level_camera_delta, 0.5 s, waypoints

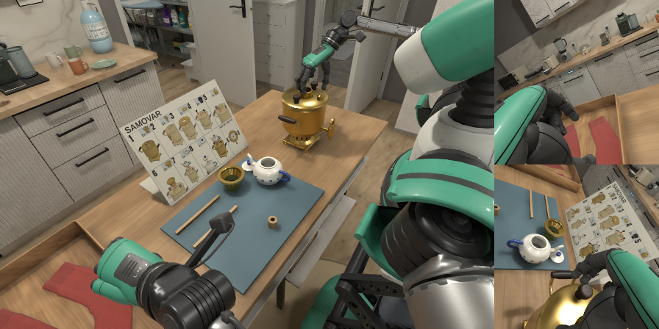R 200 424 878, -1 100 -8, -95 -4 -31, 63, tips 15 8 125, 24 86 126, 6 86 125, -10 40 66, -22 39 59. L -218 419 240, -34 86 37, 83 46 -31, 32, tips 16 -14 124, 15 -79 126, 6 -44 74, -10 -40 66, -21 -39 60. Base. Camera 699, -4 65 76, 100 6 0

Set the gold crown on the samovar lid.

R388545423482567508533t500480498i500520498m500520500r500500500l500500500 L500500500500500500501t500500500i500500500m500500500r500500499l501500499 B500500500
